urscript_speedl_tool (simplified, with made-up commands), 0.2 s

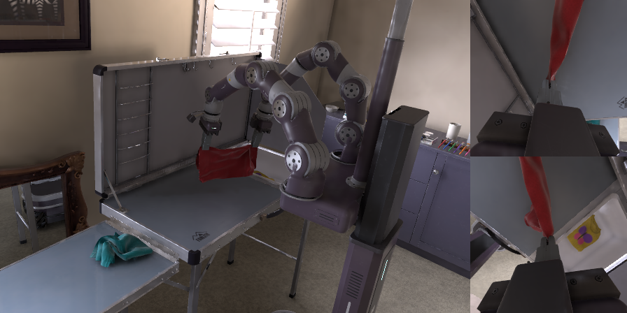R 149 596 1636, -15 99 8, -39 -13 91, 2. L -55 595 1548, -10 99 12, 40 15 -90, 2. Base. Camera 1580, 4 37 93, 99 -11 0

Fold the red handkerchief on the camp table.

right: speedl(in_tool([-0.005, -0.005, 0.007, 0.00, -0.06, 0.49]), a=5)
right: rq_move(246)
left: speedl(in_tool([0.005, -0.092, 0.020, 0.07, -0.01, 0.49]), a=5)
left: rq_move(251)
set_base([0.000, 0.000, 0.00])
